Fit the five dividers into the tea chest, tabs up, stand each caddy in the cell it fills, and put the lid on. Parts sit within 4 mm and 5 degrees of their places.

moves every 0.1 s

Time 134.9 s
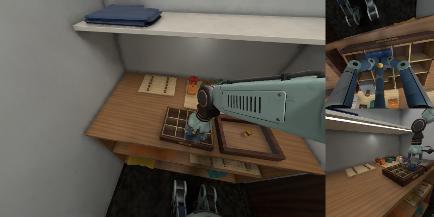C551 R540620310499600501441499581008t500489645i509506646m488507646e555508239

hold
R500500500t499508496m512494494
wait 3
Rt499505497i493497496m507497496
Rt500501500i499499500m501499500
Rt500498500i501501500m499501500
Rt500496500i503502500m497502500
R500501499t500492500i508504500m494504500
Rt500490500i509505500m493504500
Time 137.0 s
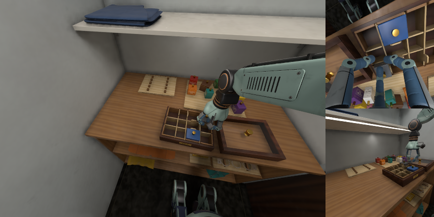C551 R559615321499600502457498590026t500478647i517510646m482511646e556509244

R549501530501513499500
R549501530501513499500
R549501530501514499500
R549500530501514499500
R549500530502514500500
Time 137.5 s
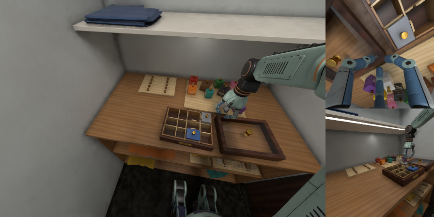C551 R586615337500600503481497598027t500478647i518511646m481511646e562516259

R549500530502514500500
R548500529501514499500
R546501529501513499500
R542501526501512500500
R537500522501510500500
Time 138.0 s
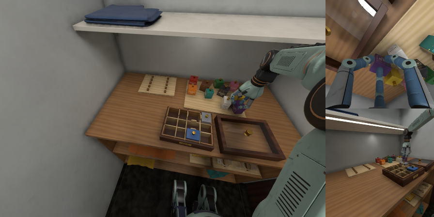C551 R612615352500600504506496600027t500478647i518511646m481511646e574527274

R529500517501508499500
R520500513501505499500
R512500508501503500500
R505500504501502500500
hold
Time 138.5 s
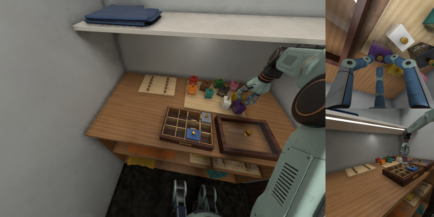C551 R622615358500600505516495599027t500478647i518511646m481511646e580534280

hold
hold
hold
R499503500499500500500t500505500i497498500m504498500
R498507500498500500500
R498510500497500500500t500505500i497498500
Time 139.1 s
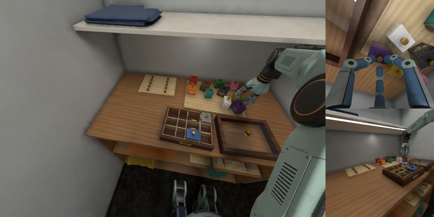C551 R621616358501600504516496599022t500481647i517510646m483509646e580535280

R499511500497500500500t500505500i496498500m504498500
R500510500t500505500m504498500
R500507500498500501500t500505500i496498500
Rt500500499i496498500m504498500
Rt500499500i496497500m500500501
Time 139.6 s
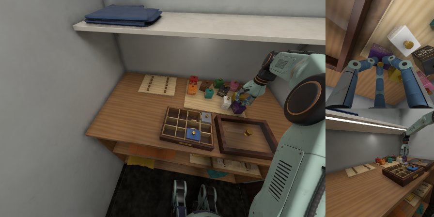C551 R621620357500600500516500599012t500487647i513508647m487507647e581538283

Rt500503498i497498498m503498498
R500500499t500508497i492495495m508496495
R500494495t500512495i487493492m514493492
R499485489501500499500
R497480479
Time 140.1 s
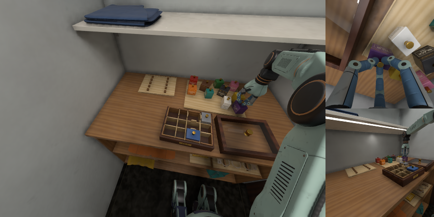C551 R621618355500600500516500599008t500489646i511506646m489506646e580535280

R495478471
R495472465
R493466464499498501500
R483470469499493501500
R472480477499487500500
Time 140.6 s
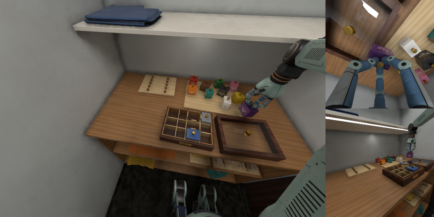C551 R616603339500600501511499599008t500490646i511507646m489506646e572520265

R465489485499483500500
R464496490499481500500
R464500493499481500500
R464500494500481500500
R464500494500481501500
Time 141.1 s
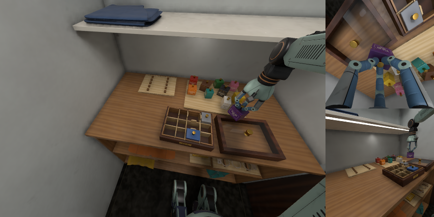C551 R597600333501600500478500597008t500490646i511507646m489506646e563514255

R464499493500481501500
R464500494500481500500
R464500494499481500500
R464499493499481501500
R464500493500481501500
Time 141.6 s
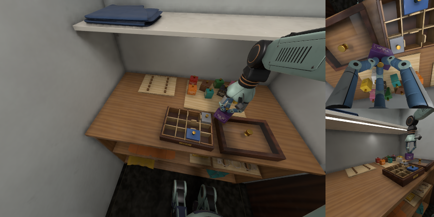C551 R577600330500600500445500583008t500490646i511507646m489506646e558511249

R464500493500481500500i487494492
R464500494500481500500
R465499494500482501500
R465499493500482501500
R465500494500482501500
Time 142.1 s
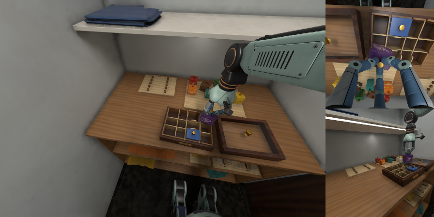C551 R557600326500600500419500559008t500490646i511507646m489506646e556509243

R468501494500483501500
R473502495500486500500i488495493m512494493
R478504496500488500500
R487508498499493501500
R494509499499497501500
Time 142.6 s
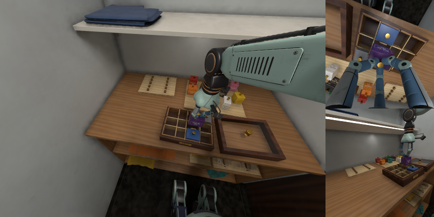C551 R544602324500600500407500538008t500490646i511507646m489507646e555509243

R498507500
R499503500
R500501500
hold
hold
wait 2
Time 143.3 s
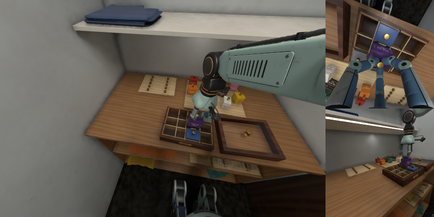C551 R544604324500600500407500537008t500490646i511507646m489507646e555509244

R501500500501500500500
R502502499501501500500
R502504499t500509495m512495494
R501505499
R500505500i488496494
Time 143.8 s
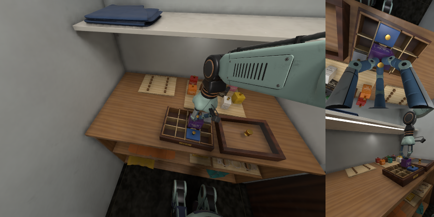C551 R544606324500600500408500538008t500490645i511507646m489507646e555509244

R499505500
R500505500
R500505500
R500505500
R500505500
